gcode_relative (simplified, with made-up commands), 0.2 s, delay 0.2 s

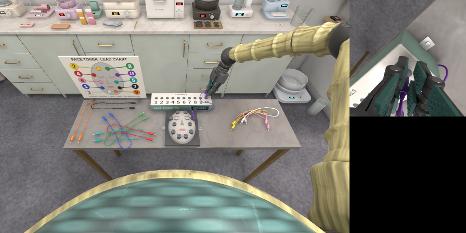R 836 -214 99, -17 29 -94, -87 -50 0, 11. Base. Camera 124 -1 808, 60 0 -80, 0 -100 0

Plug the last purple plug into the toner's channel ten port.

G91 G1 X-0.4 Y-0.3 Z-0.3 A0.0 B0.0 C0.0 S5.8
